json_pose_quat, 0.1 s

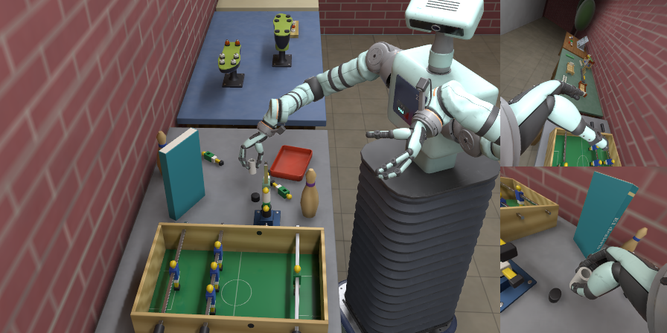R 526 -188 121, 10 39 -91, 97 -26 0, 17, tips 12 24 104, 20 52 105, 5 55 105. L 441 385 534, 91 -33 -27, -25 -93 29, 81, tips 13 10 103, 18 -89 104, 3 -89 105. Base. Camera 958 1154 1185, -24 -76 -60, -95 32 -3
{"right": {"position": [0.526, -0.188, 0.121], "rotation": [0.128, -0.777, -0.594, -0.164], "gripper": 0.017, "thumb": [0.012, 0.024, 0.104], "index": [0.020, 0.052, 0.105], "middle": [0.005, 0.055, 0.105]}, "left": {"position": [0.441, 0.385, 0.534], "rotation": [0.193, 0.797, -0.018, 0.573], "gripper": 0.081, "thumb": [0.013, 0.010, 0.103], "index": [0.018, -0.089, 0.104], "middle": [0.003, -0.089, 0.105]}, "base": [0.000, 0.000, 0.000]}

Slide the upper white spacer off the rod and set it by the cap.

{"right": {"position": [0.525, -0.204, 0.075], "rotation": [0.130, -0.769, -0.604, -0.162], "gripper": 0.002, "thumb": [0.012, 0.035, 0.101], "index": [0.020, 0.048, 0.104], "middle": [0.005, 0.048, 0.102]}}
